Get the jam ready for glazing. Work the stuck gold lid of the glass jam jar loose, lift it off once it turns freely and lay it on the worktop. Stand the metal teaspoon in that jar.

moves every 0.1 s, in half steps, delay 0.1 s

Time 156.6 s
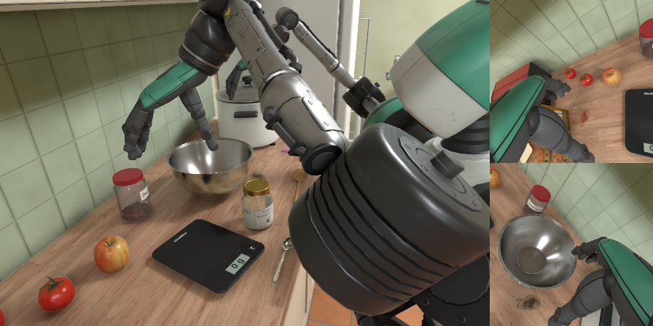C526 R499554486500600500400500502096t515488623i521606624m504606625r487607622l472604602e583564495 L468544372500600500600500497096t515512623i521394624m504394625r487393622l472396602e519528296

hold
R500500498t500505501i500495501m500495500r500495500l500497502 L500502502502502500500
R502502494500498500500 L500506506504504498500
R501506486500496500500t500504501i500494501m500495500r500495500l500497502 L501516512510508493500
R501510480500496500500t500504500i500496500m500495500r500496500l500496502 L499524520515512489500
R500514472500494500500t500510502i500495501m500498500 L498534528519518487500
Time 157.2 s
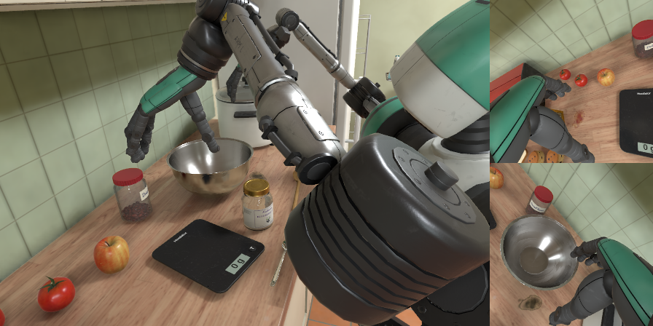C526 R499555484500600500400500501092t515493624i521599626m504601625r488601622l472601604e583564495 L469546374503600505600497493096t515512623i521394624m504394625r487393622l472396602e518529295

R500516464500490500500t500502500i500499500m500498500l500499500 L498540532523520486500
R499520458500488500500t500507501i500497500m500498500r500499500l500499500 L498544536525522484500
R501522454500488500500t500514501i500493501m500495500 L498544536527522482500
R501524450500488500500t500497499i500502499m500499500l501498501 L499546538527524482500
R501526450500488500500i500504499m500501500 L499546538527524484500
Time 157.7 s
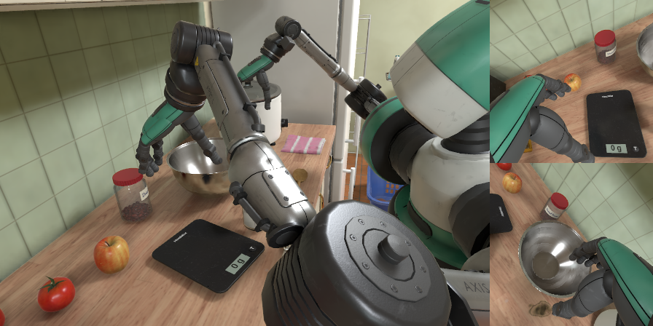C526 R499560474500600500400500492072t515507626i521592626m504595625r488598622l472598605e585566495 L469556384520595523595487472096t515512623i521394624m504394625r487393622l472396602e514540293

R499526450500488500500 L499546538527522484500
R501526450500488500500 L499546538527522482500e486550503
R500524448498486500500 L499546540527522482500
R500522448498486500500l500501500 L499546540527522484500
R500522448500488500500 L499546540527522484500
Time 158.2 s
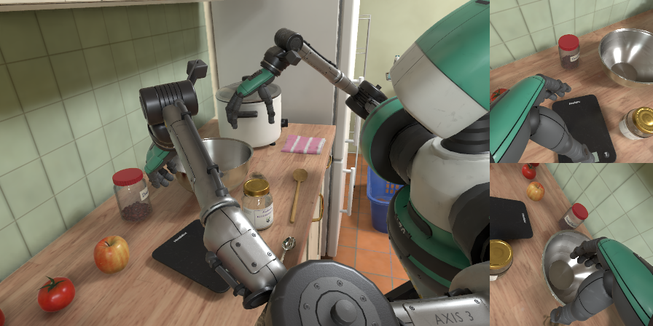C526 R499567460500600500402500480085t515497624i521597625m504597625r488598622l473596606e585567495 L469568394540583539585483450096t515512623i521394624m504394625r487393622l472396602e509554293

R500520448500488500500l500501499 L499546538527524484500
R500518446500488500500 L499548540527524482500
R500518446498488500500 L499548540527522482500
R500518448500490500500l499503499 L499548540527522484500
R500518448500490500500 L499548540527522484500
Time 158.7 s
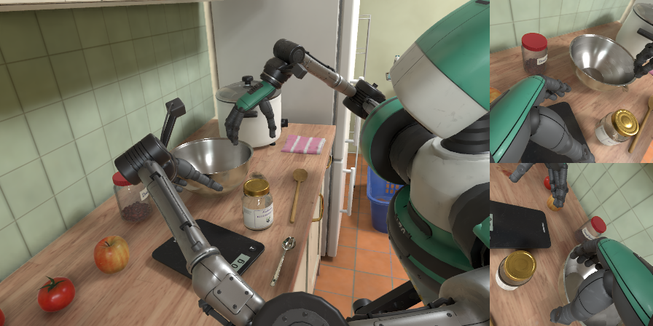C526 R499572448500600500404500471085t515496624i521597625m504597625r488598622l473595607e583566495 L469578404558567545571485431096t515512623i521394624m504394625r487393622l472396602e507570301

R500520448500488500500 L501548542525522482500
R501522452498488500500 L505550542525522482500
R499526458498488500500 L515554541523520486500
R500528464500490500500 L527560540521518487500
R500526472500490500500 L537560536517516489500
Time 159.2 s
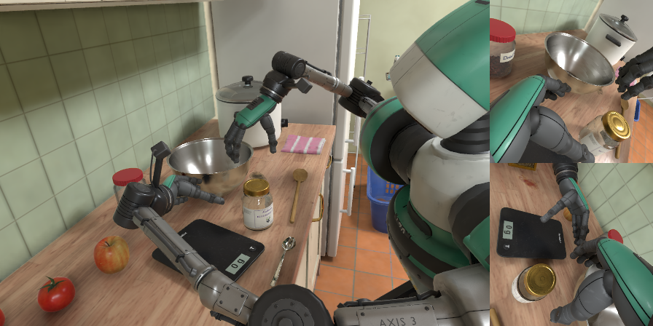C526 R499577435500600500408500461085t515496624i521597625m504597625r488598622l472598606e580564495 L471591415576547545554493416096t515512623i521394624m504394625r487393622l472396602e508583317

R503522480500492500500 L542556529513512491500e513536519
R501516488500494500500 L538546521510508495500e508526503
R501512492 L529532514506504498500e506516498
R500508494 L517516507504502498500e504508498
hold
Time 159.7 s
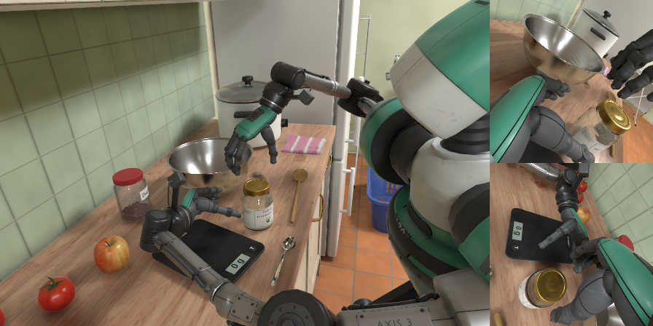C526 R499583430500600501410500456085t515496624i521597625m504597625r488598622l472598606e579564495 L481604422583536542545500410096t515512623i521394624m504394625r487393622l472396602e511591322

L500502500
hold
hold
R502500500 L506500502
R502504500 L514504503
R502510498 L526510506
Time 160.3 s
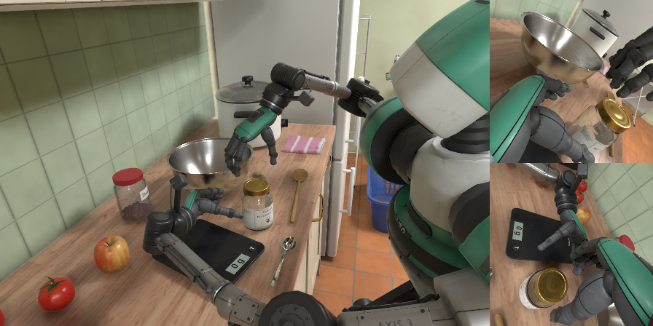C526 R499583430500600501410500456085t515496624i521597625m504597625r488598622l472598606e579564495 L481604422584536542545500411096t515512623i521394624m504394625r487393622l472396602e511592322

R500514496 L539514511
R500516496 L549518517
R502518498 L554518522
R502518498 L552518523
R502518496 L550516523
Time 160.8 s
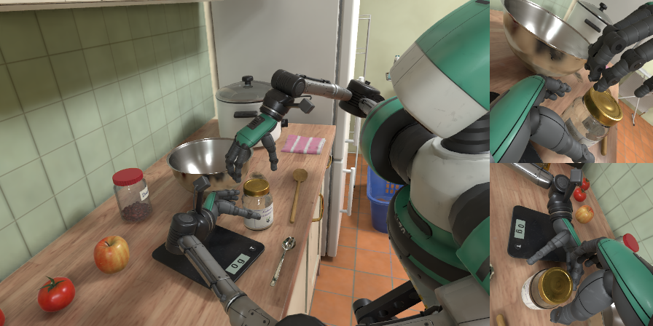C526 R499588429500600501410500456085t515496624i521597625m504597625r488598622l472598606e580565495 L493608426584536542545500411096t515512623i521394624m504394625r487393622l472396602e513598318

R502516496 L539512519
R502512496 L527508512
R500506498 L515504507
hold
R500500500 L500500500
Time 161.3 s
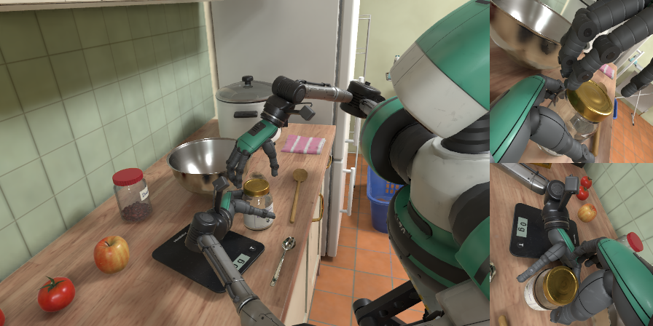C526 R499591429500600501410500456085t515496624i521597625m504597625r488598622l472598606e580566495 L500611430584536542545500411096t515512623i521394624m504394625r487393622l472396602e515602317

hold
Rt500501500i500499500m500499500 Lm500501500r500501500
R500500500t500504501i500498501r500497500l500498501 Lt500496501i500505501m500505500r500505500l500503502
R500504500t500509501i500495501m500498500 Lr500505500
R500510500t500503500i500498500m500499500 Lt500496501i500506501m500505500r500505500l500503502
R502516500t500506500i500497500m500498500 L502500500t500494500i500505500m500505500r500505500l500504502
R502520500t500496499i500502499m500499500 Lt500494500i500505500m500505500r500505500
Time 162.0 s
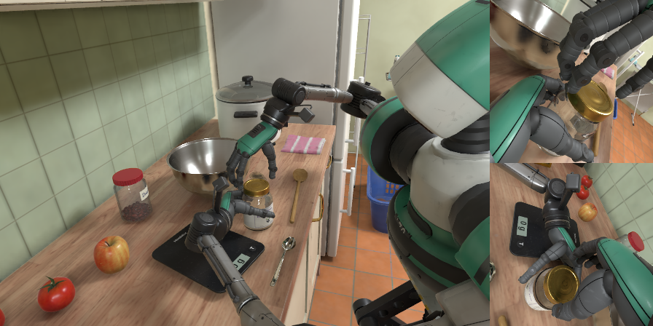C526 R499592429500600501410500456077t515503625i521593626m504596625r488595622l472596606e581566495 L500611430584536542545500411092t515507624i521401626m504400625r488399622l472399604e515602317

R502520500 L502500502t500495500i500504500m500505500r500505500l500503501
R500516500i500502500 Lt500495500i500504500m500505500r500505500
R500512500t500498500 L502498500t500494500i500505500m500505500r500505500
L502498500t500495500i500504500m500505500r500505500l500504502e496492496
R500502500 Lt500495500i500504500m500505500r500505500l501509504e496492496
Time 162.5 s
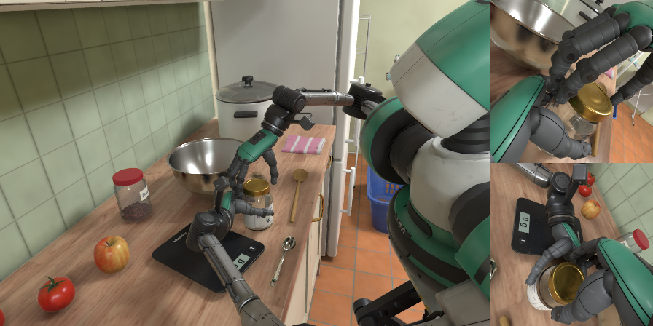C526 R499596429500600500410500456081t515499624i521595625m504595625r488595622l472596606e582567495 L500611430584536542545500411076t515499624i521408625m504407625r488407622l472403606e515602317

Lt500499500i501500500m499500500r500506500l501510503
Lt500481500i500508500m500503500r500502500l500505501
Rt500501500 Lt501465496i499516499m500508499r500504500
Rt500506500i500496500m500495500r500495500l500496502 Lt503455492i499521499m501512499r500506500l500499500
R500502500 Lt503458492r500508500
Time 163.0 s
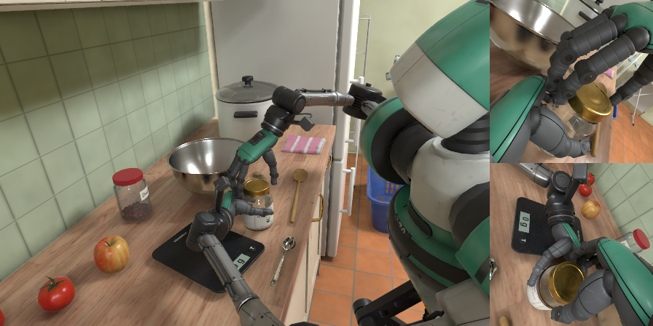C526 R499597429500600501410500456080t515499624i521595626m504594625r488595622l472596607e582567495 L501611430584536542545500410069t515495624i521412625m504409625r487409621l472412609e515601316

Rt500505500i500496500m500495500r500495500l500496502 Lt502457491i500523498m500515498l500503500
Rt500505500i500496500m500495500r500495500l500497501 Li500524498
R502502500t500505500i500496500m500495500r500495500l500496501 Lr501508500l500503501
Rt500505500i500496500m500495500r500495500l500496500
R500502500t500505500i500496500m499500500r500495500l500498500
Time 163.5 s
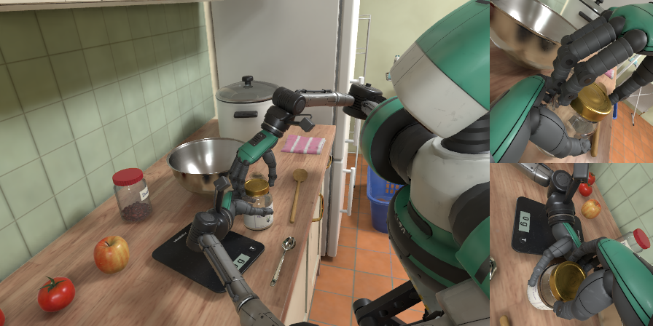C526 R499597429500600501410500456064t515508624i521587626m504587625r488586622l473586610e582567495 L501611430584536542545500410069t516494625i521412625m503410625r487410621l472413609e515601316

R500502500t500499500i500496500r500495500l500501499
R500502500500498500500t500509500m500497500r500498500l499500498 Ll501501500
Rt501525497i500489499m501492499
R500502500498494500500t503540491i500481498m501489498
R500500500498492500500t503541489i499478497m501488498
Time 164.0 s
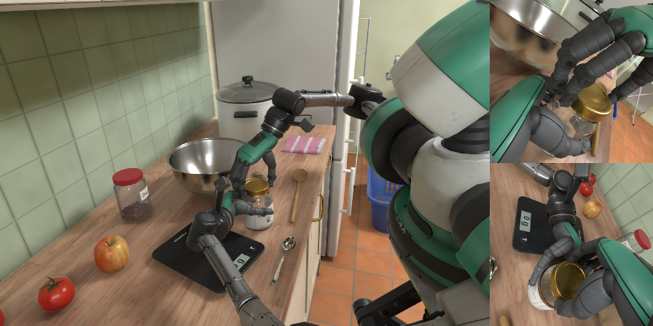C526 R499598429500600501411500455060t515511624i521586625m504586625r488582622l473583609e582567495 L501611430583536542545500411069t516494625i521412625m504410625r488410621l473413609e515601316

R500500500500484500500t503542489i499476497m501485498r500498500l500499500
R500500500500476500500t502541489i499475497
R500500500500464500500
R502502500500452500500l500499500 Lt500456491m501514499l500501500
R502502500500436500500
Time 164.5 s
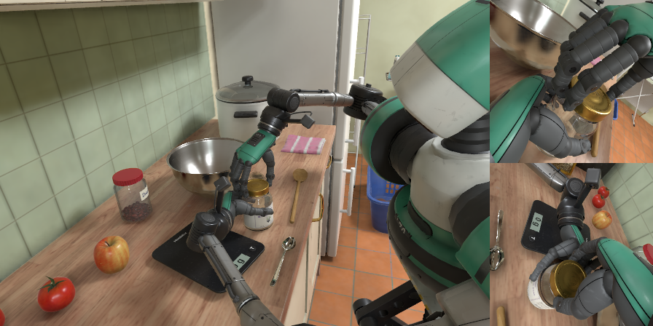C526 R500598429500600500422500437059t518512624i521586625m503586625r488580622l472582609e583568495 L500611430583536542545501411069t516495625i521412625m504410625r488410621l473413609e515601316

R502502500500422500500
R502502502500410498500t499541488
R500502502500402498500t499541488r500494499
R500502502500398498500
R500502502500396498500e420452479
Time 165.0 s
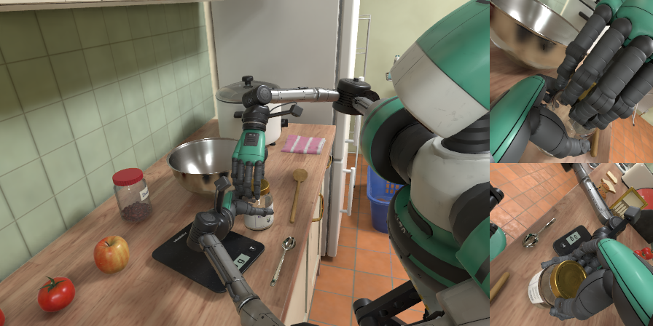C526 R500597430500600500486500401059t515512624i521586625m503586625r487580621l472581609e573563495 L501611430583536542545501411069t516495625i522412625m504410625r488410621l473413609e515601316

R500504504500396498500
R500504502500398498500
R500504502502398498500e419450457
R498504502502396500500
R498504502502396500500e432450448
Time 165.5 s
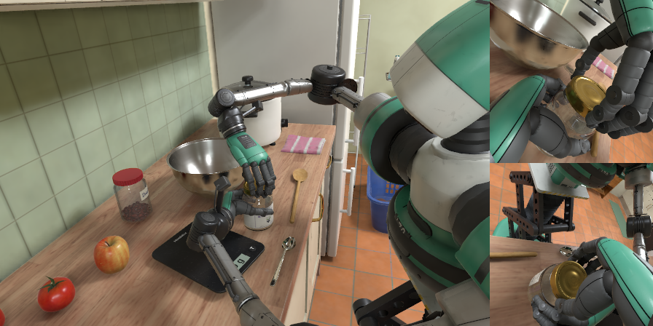C526 R499597430499600500570500429059t514511624i521585625m503586625r487579621l472581609e553551487 L501611430583536542545500411069t516495625i522412625m504410625r488410621l473413609e515601316

R498504502502396498500e442448446
R500504502502408498500e456448449
R500504502502426500500
R500504502502452500500e482478475
R500504504502476500500
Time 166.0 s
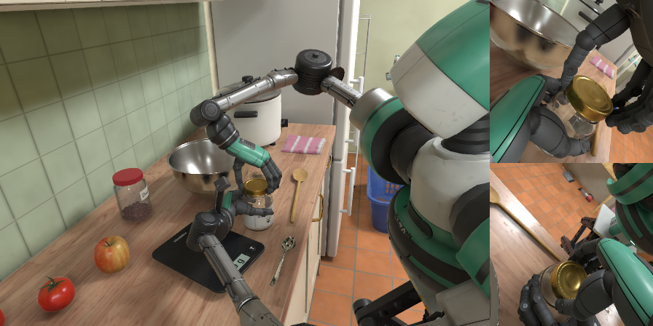C526 R499597430500600499600500494059t514511624i521585625m503586625r487579621l472581609e540539475 L501611430583536542545500411069t516495625i522412625m504410625r488410621l473413609e515601316

hold
Rt503542488r501496500
Rt503540490i499478497m501486498
Rt501520497i499489499m500493499r500498500
R502500502t499500500i500500501m500500501r499500500
Rt500499500i500501500m500501500r500501500l500501500
R500498502t500499500i500502500m500502500r500502500l500502500
R500496502i500502500m500503500r500503500l500503500
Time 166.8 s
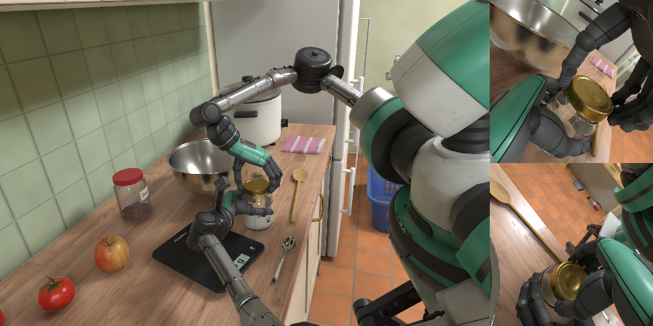C526 R499597430500600499600500505063t514508624i521586626m503587626r487580622l472581609e539538474 L501611430583536542545500411069t515495625i522412625m504410625r488410621l473413609e515601316

R500494502t500499500i500503500m500504500r500504500l500504500
R502494500502512500500t501490500i500508500m501508500r500511500l500510499
R502496500502532500500t501488500i500509500m501508500r500512500l500510498
R502500500500554500500t501493500i500505500m501505500
R502500500500570502500t501500500i500500499m500500499l500502499
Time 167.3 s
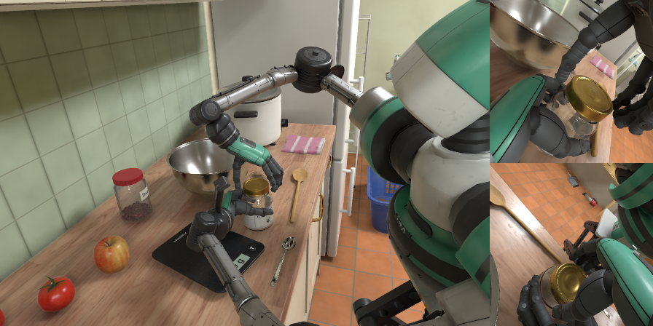C526 R499596430500600500600500495081t515499624i521595626m504595626r487591622l472593608e540538474 L500611430584536542545500411069t516495625i522412625m504410625r488410621l473413609e515601316

R504500500500586502500t500503500i500498500m500497500r501501500
R504500500500602500500m500498500l500503499
R504498498498610500500
R504498496500614500500
R504500496500614502500
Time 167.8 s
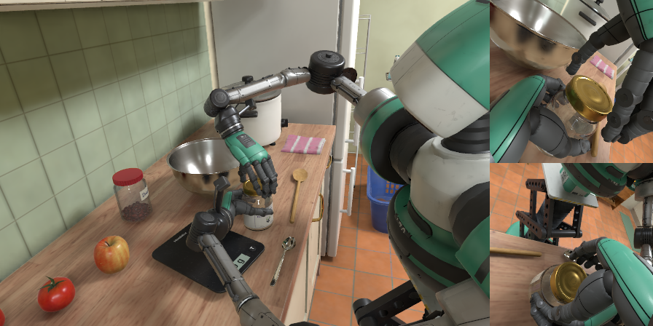C526 R499596430500600500565500424080t515499624i521594626m504594625r488595622l473595607e553542485 L500611430584536542545500411069t516495625i522412625m504410625r488410621l473413609e515601316

R502500496500614502500
R502498496500612502500
R502498494498612500500
R500498494498614500500
R498498494500614500500
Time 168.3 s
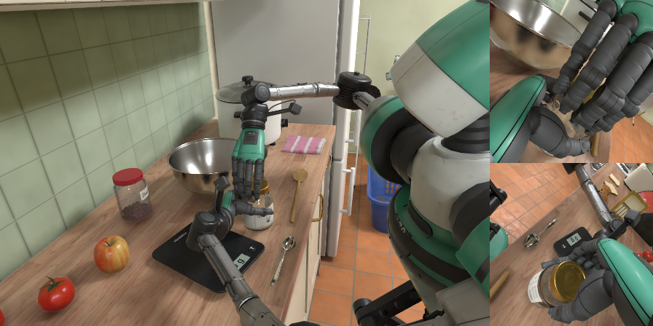C526 R500596429500600501470501405080t515500624i521594626m504594625r488595622l472595607e575561495 L501611430584536542545500411069t516495625i522412625m504410625r488410621l473413609e515601316

R496496496500600502500
R498498498500580502500
R498500500500550500500
R500500500500522500500
R500500500
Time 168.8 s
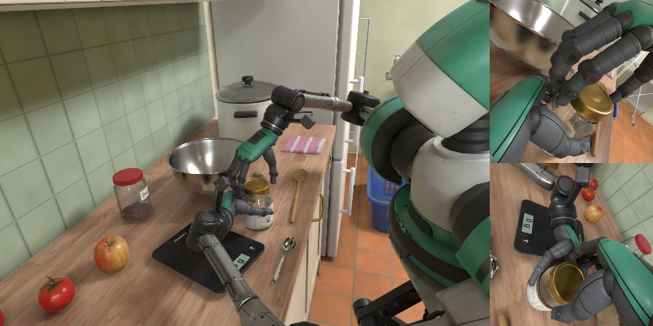C526 R499596429499600500412499453080t515500624i521594626m504594625r488595622l472595607e581573495 L501611430584536542545500411069t516495625i522412625m504410625r488410621l473413609e515601316

hold
Rt500501500i500501500
Rt500505500i500497500m500495500r500495500l500496502
R500502500t500505500
Rt500505500i500497500m500495500r500495500l500496501
R500502500t500505500i500497500m500495500r500495500l500495501 Lt501457490i499523498r501508500l501502501
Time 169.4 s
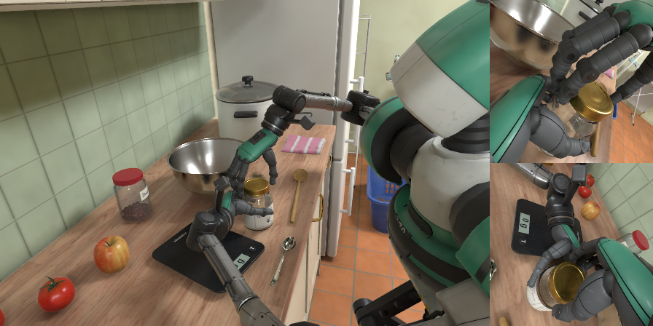C526 R499596429499600500411499455073t515503624i521592626m504590625r488591622l472592608e581572495 L501611430584536542545500410069t516495625i522412625m504410625r488410621l473413609e515601317

R502502500t500505500i500497500m500495500r500495500l500493501
R502502500t500505500i500497500m500495500r500495500l500493500
R500502500t499500500i500497500m500500499r500495500l500495500 Lm500514499l500501500
R500502500t500499500i500496500r500495500l500495500
R500502500r500495500l500494500
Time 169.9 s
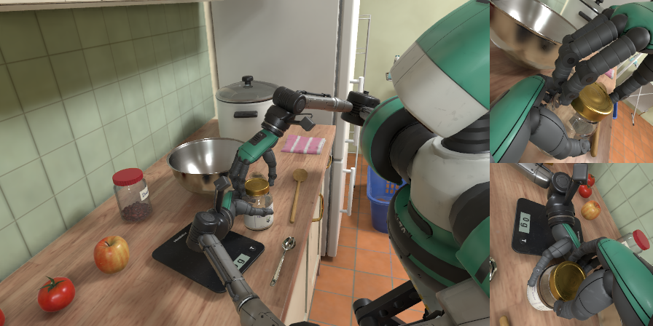C526 R499597429499600500411499455064t515508624i521588626m504586625r488583622l473582609e581573495 L501611430584536542545500410069t516495624i522412625m504410625r488410621l473413610e515601316

Ri500496500m500500501r500495500
R502500500500492498500t500511500m500497501r500502500l500505500
R502500500500480498500t501527497i500488499m500493500
R502500500500460500500t503540491i499480498m500489498r500502500
R502500500500440500500t503540490i499477497m500487498r500499500
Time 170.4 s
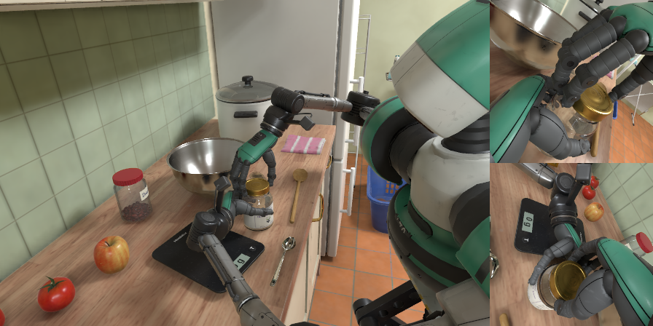C526 R500597429500600500414500450061t515510624i521586626m504586626r488581622l472582609e581573495 L501611430583536542545500411069t515495624i522413625m504410625r488410621l473413609e515601316

R500502502500422500500t504541489i499474496m501484497r500494499l500498500
R502502502500410500500
R502502502500402500500e460422499
R500502504500400498500r500496500
R500502502500400498500e430414479
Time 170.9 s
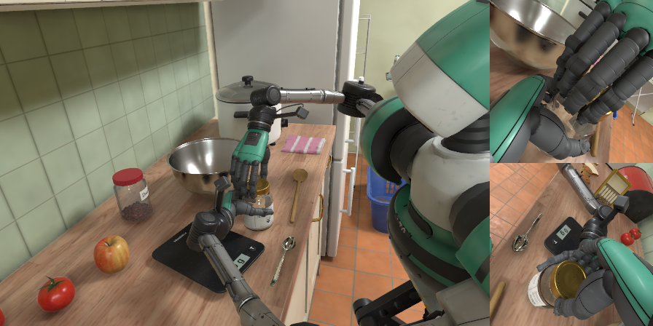C526 R500597429500600500466500406059t515512625i520585625m503586625r488579621l472582609e576563495 L501611430583536542545500411069t515495624i522413625m504410625r488410621l473413609e515601316

R500502502500402500500 Lt502456491
R502502504500402500500
R502502504500400500500
R500502504502400498500
R498504504502400498500
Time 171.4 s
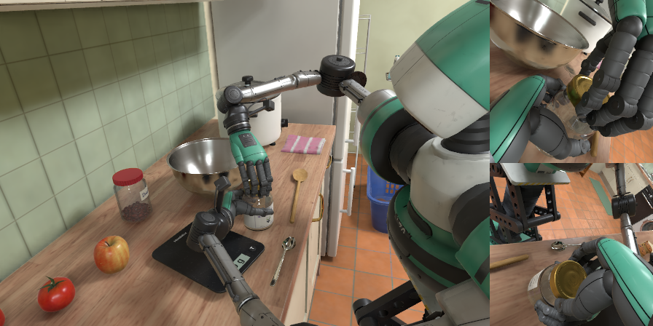C526 R500597430499600499551500414059t515511625i520585625m503586625r487579622l472582609e557544487 L501611430583536542545500411069t516495624i522413625m504410625r488410621l473413609e515601316

R498504504502400500500
R500504504502400500500t502542488r500498500
R500504504502410500500
R498502504502426498500
R498500504502452500500
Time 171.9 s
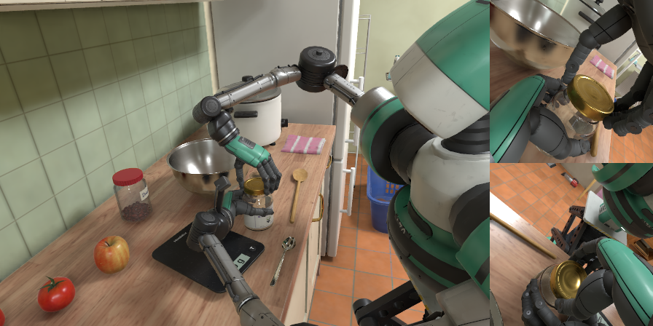C526 R499597430500600499598500483059t514511625i520585625m503585625r487579622l472582609e542538476 L501611430583536542545500411069t516495624i522413625m504410625r488410621l473413609e515601316

R500498504502478500500
R502494502
R502492502
R500492502
hold
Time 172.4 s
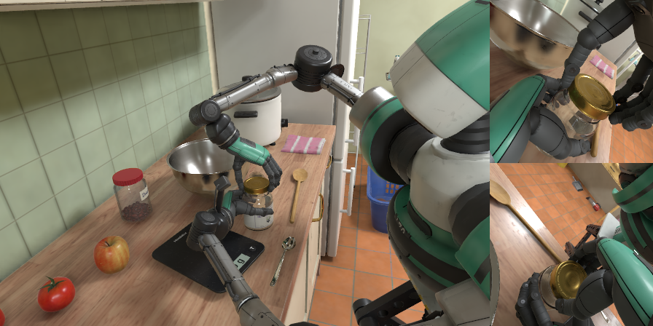C526 R499596430500600499600500504059t514511625i521585625m503586625r487579622l472582609e539536473 L501611430583536542545500410069t516495624i522413625m504410625r488410621l473413609e514601316

hold
hold
R502494502 Lt501468496i499516499m500509499r500505500
R502488502 Lt500491500i500505500m500503500r500502500l500501500
R502478504 Lt500501500i500499500m500499500r500499500l500499500
R503470510502504500500 Lt500501500i500499500m500499500r500498500l501501500
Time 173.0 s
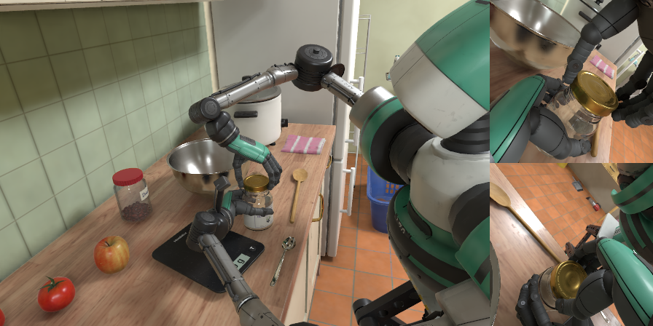C526 R499595431500600500600500504059t514511625i521585625m503586625r487579622l472582609e540536473 L501611430584536542545500411070t516496624i521412625m504410625r488410621l473413609e514601316

R506460524500510500500 Lt500501500i500498500m500498500r500498500l500498500
R511456543500518500500 Lt500501500i500498500m500497500r500497500l500497499
R517452567500526500500e552488529 Lt500505500i500494500m500494500r500494500l499493498
R520454583500534500500e567464519 L500500500t500510500i500489500m500489500r500489500l500492497
R522452593500538500500e573448507 L494498496t500512499i500487499m500488500r500487500l500491496
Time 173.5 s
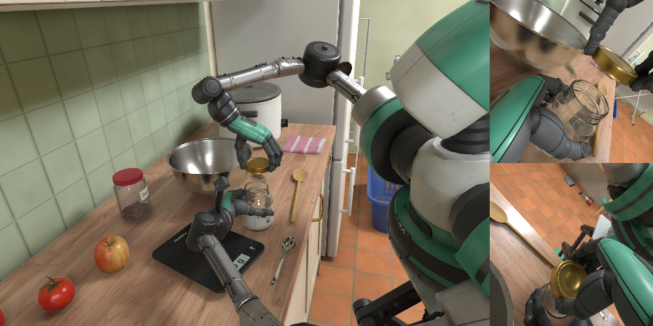C526 R500586437500600500600500495059t514511625i521585625m504586625r487579622l472582609e547534477 L500611430584536542545500411076t516499624i522409625m504407625r488407621l473411609e515601316

R525454595502538500500t504541488r501497499e570444495 L485494493t500509499l499490495
R523460597502538500500e559448488 L473488486i499496499l499493496
R523470595502538500500e549460487 L460484479t500501500l499493497
R522488593502540500500r500496500e538482499 L448480473
R520508589502540498500e531506514 L442476472
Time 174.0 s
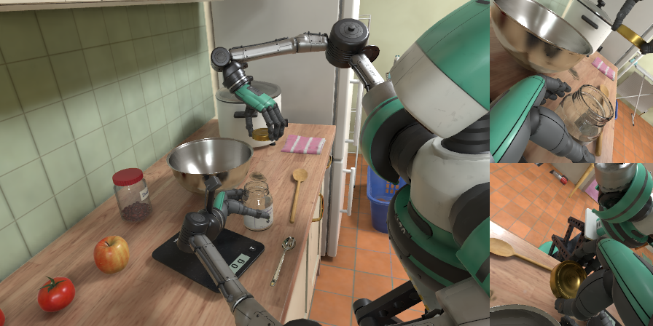C526 R506575461500600499593500462059t515511624i521585625m504586625r488579621l472582609e563522477 L496609428584535542545500411096t515513623i521395624m504394625r488393621l473400604e514599317

R520528587502538498500e526522524 L438462472
R520542585502538500500r500498500e524532528 L440450470
R520550583502538500500e522536529 L442430470
R520550581502538500500e518534525 L444418472
R519554573502534500500e513534521 L448416475e486430523
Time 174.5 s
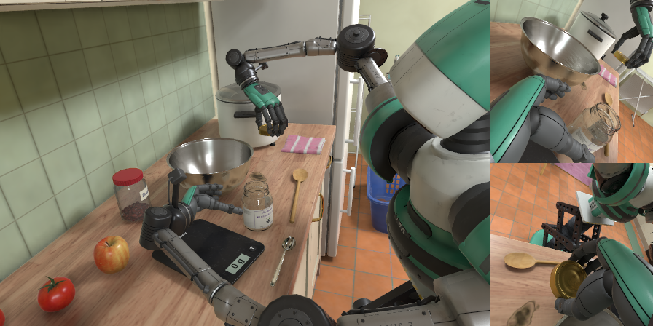C526 R511580484500600499574500433059t515511624i521585625m504586625r487579622l472582609e570528483 L481600421584535542545500411096t515512623i521394624m504394625r488393621l472396602e510590320

R516560563502528500500e509534519 L456428477e487428521
R511570549502518500500e503534518 L469444484e493440519
R509578538502510500500e499534516 L479464489e497460514
R508586526500504500500e495536514 L490484495
R505586520500502500500e495536512
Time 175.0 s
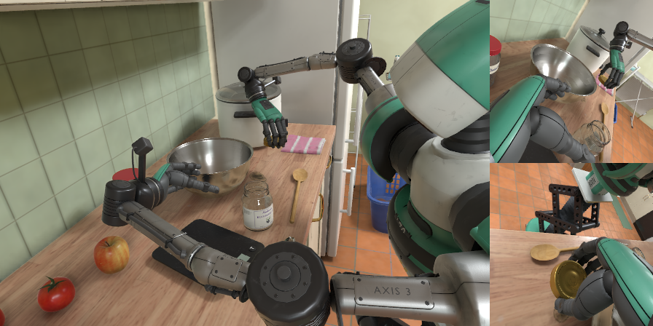C526 R515596501500600500555500416059t515511624i521585625m504586625r487579622l472582609e572537488 L470582415584536542545500410096t515512623i521394624m504394625r488393621l472396602e508574325

R503578516e489532511
R503566514
R505548510
R502530504
R500518502
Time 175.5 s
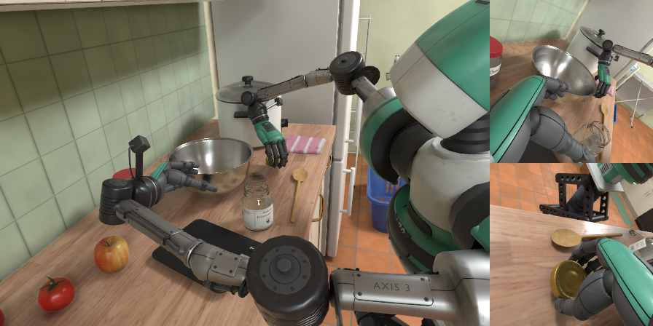C526 R516618506500600500554500416059t515511624i521585625m504586625r487579622l472582609e570545491 L469581415584536542544500410096t515512623i521394624m504394625r488393621l472396602e508573325

R500514500
R500514500
R500512500
R500510500
R502508500
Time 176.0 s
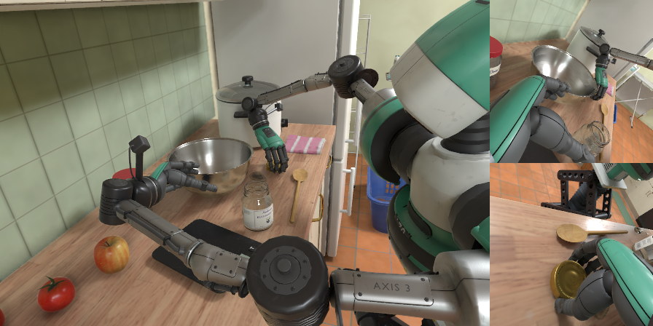C526 R516622506500600500554500416059t515511624i521585625m504586625r487579622l472582609e569548492 L469581415584536542544500410096t515512623i521394624m504394625r488393621l472396602e508573325

hold
hold
hold
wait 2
Lm500506500r500502500
Li498500500m500527495r500520501l501508504
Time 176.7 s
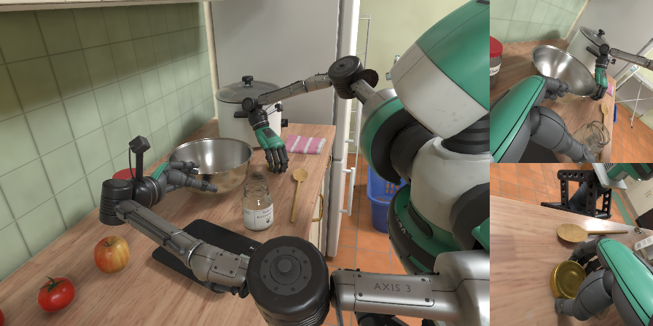C526 R516622506500600500554500416059t515511624i521585625m504585625r487578622l472582609e569548492 L469581414584536542544500410096t515512623i521394624m504394625r488393621l472396602e508573325

Li496500500m501555472r501552487l503535506
Li495500500m502551455r502561458l506560487
Li498500500r502540448l506553458
Lm501509477r501512462l502525456
Li498498499m501502492
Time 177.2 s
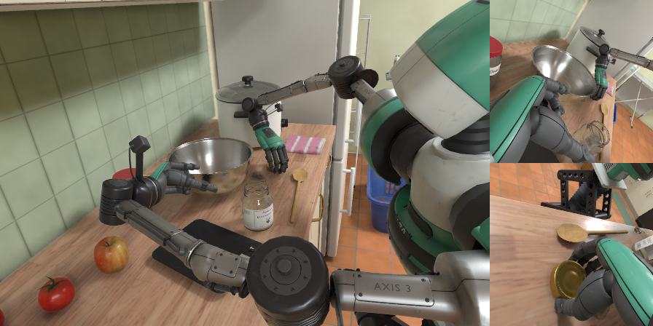C526 R516622506500600500554500416059t515511624i521585625m504585625r487578622l472582609e569548492 L469581414584536542544500410072t515512623i517396624m505455584r489459582l478458588e508573325

Lm501501495r500500495l501499494
Rt502532493i500481498m500489499 Lt500497501i499502501l501500496
R500506500t500511499i500494500m500496500r500499500 L504500498496498502500t499492501i499507501
R500504500t500499500i500501500m500501500r500501500l500501500 L508502493492496507500t500489501i500512501
Rt500499500r500502500l500502500 L515506485489492511500t500488500i500513498
